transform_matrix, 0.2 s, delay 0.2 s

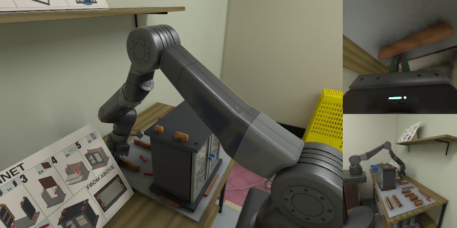R 691 -51 25, 13 36 -92, -94 34 1, 7. Base. Camera 139 363 614, 47 -75 -48, -85 -52 -2
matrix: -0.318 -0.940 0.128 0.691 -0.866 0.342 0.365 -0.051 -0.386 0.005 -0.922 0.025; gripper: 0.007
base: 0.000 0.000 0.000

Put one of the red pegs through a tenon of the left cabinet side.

matrix: -0.314 -0.939 0.138 0.691 -0.864 0.343 0.368 -0.052 -0.393 -0.004 -0.920 0.061; gripper: 0.000
